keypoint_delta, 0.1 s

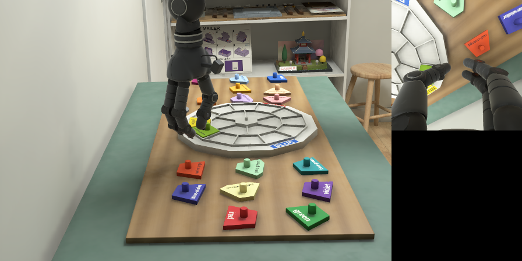R -25 419 1121, 0 100 0, -68 0 -73, 26, tips 0 -25 176, 15 23 178, -15 23 178. Base. Camera 510, -2 36 93, 100 4 0

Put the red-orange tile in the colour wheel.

R488508450497501501499500500t500500500i500500500m500500500 B500500500
